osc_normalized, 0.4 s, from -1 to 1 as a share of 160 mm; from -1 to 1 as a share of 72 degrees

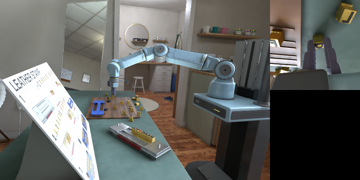R 699 -283 24, -1 0 -100, 29 -96 0, 15. Base. Camera 842 881 312, -24 -95 -21, -97 24 4

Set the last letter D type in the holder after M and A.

[0.000, 0.001, 0.310, 0.000, 0.000, 0.000, 1.00, 0.000, 0.000, 0.000]
